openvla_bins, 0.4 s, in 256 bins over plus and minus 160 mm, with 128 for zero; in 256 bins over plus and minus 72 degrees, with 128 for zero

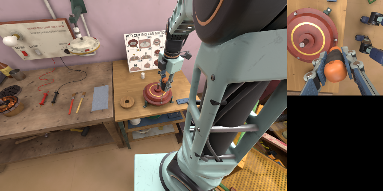R 113 -53 614, 0 63 78, 50 68 -54, 31. Base. Camera 668, 0 -63 -78

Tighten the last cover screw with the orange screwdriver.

128 130 128 128 182 195 2 128 128 128
